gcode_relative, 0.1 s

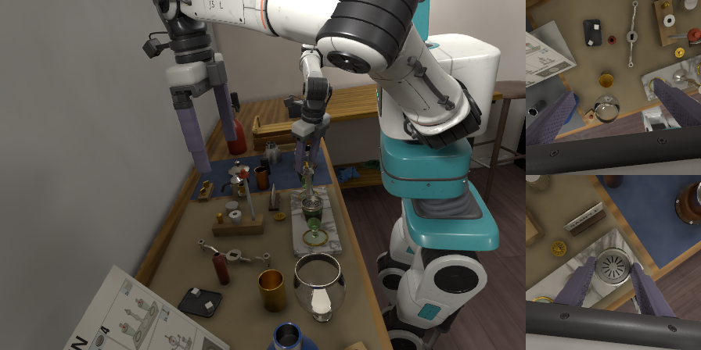R 363 -55 967, 22 -13 -97, -51 -86 0, 58. L 455 334 1208, 0 0 -100, 0 -100 0, 128. Base. Camera 189 827 1430, 31 -83 -47, -95 -26 -16

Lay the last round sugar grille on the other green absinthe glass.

T1 G91 G1 X0.5 Y-0.4 Z0.1 A0.0 B0.0 C0.0 S78.4
